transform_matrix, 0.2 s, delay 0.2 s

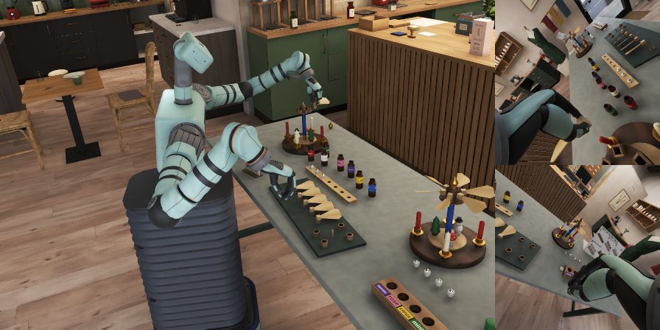R 321 -545 311, 0 1 -100, 100 -8 0, 0, tips 12 36 104, 18 44 105, 3 41 105. L 592 344 228, 0 -1 -100, -59 81 -1, 1, tips 13 -30 104, 13 -51 105, 6 -38 53. Base. Camera 207 -1564 928, 3 89 -45, 99 -8 -10
right matrix: 0.084 0.996 0.000 0.321 0.996 -0.084 0.005 -0.545 0.005 0.000 -1.000 0.311; gripper: 0.000; thumb: 0.012 0.036 0.104; index: 0.018 0.044 0.105; middle: 0.003 0.041 0.105
left matrix: -0.806 -0.591 0.002 0.592 -0.591 0.806 -0.008 0.344 0.003 -0.008 -1.000 0.228; gripper: 0.001; thumb: 0.013 -0.030 0.104; index: 0.013 -0.051 0.105; middle: 0.006 -0.038 0.053
base: 0.000 0.000 0.000

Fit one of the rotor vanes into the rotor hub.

right matrix: 0.084 0.996 0.001 0.320 0.996 -0.084 0.006 -0.545 0.006 0.000 -1.000 0.311; thumb: 0.013 0.040 0.103; index: 0.018 0.042 0.104; middle: 0.003 0.040 0.104
left matrix: -0.765 -0.644 0.002 0.582 -0.644 0.765 -0.003 0.411 0.001 -0.003 -1.000 0.233; gripper: 0.000; thumb: 0.014 -0.043 0.100; index: 0.015 -0.040 0.101
